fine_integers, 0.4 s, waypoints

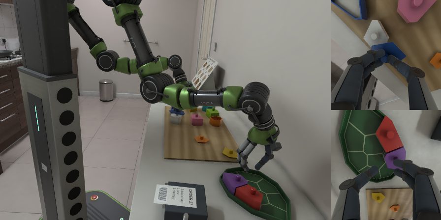R 139 -778 948, -7 9 -99, -74 66 11, 31, tips 0 -24 145, 12 24 146, -12 24 147. L 401 -306 952, 2 10 -99, -14 -98 -10, 5, tips 0 11 145, 12 -10 147, -12 -12 147. Base. Camera -536 -914 1353, 75 56 -35, 61 -79 6
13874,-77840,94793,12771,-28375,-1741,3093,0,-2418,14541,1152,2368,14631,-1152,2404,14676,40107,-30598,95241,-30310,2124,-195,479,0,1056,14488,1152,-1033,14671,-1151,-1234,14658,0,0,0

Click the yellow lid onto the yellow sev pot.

28443,-67755,94834,12888,-28188,-1563,3117,0,-2432,14537,1152,2383,14626,-1152,2439,14672,47705,-24393,95775,-28621,10294,-593,0,0,131,14088,1152,-291,14404,-1151,-485,14391,0,2,-2
